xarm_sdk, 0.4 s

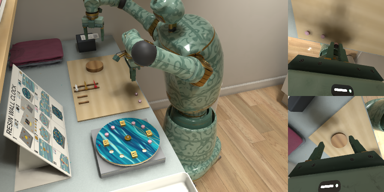R 502 -321 163, 1 0 -100, -92 40 -1, 80. L 376 17 83, 0 1 -100, 0 -100 -1, 14. Base. Camera 676 1110 820, -25 -76 -60, -95 31 1
right.set_servo_cartesian([502.2, -320.9, 163.4, -179.5, 0.3, -113.5])
right.set_gripper_position(618)
left.set_servo_cartesian([376.2, 17.4, 82.6, -179.6, 0.2, 0.1])
left.set_gripper_position(109)
base.move(0.0, 0.0, 0.0)

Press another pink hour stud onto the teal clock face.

right.set_servo_cartesian([502.4, -320.7, 163.3, -179.5, 0.3, -113.5])
left.set_servo_cartesian([390.2, 95.3, 109.8, -179.4, 0.3, 0.1])
left.set_gripper_position(2)
base.move(0.0, -0.1, 0.0)
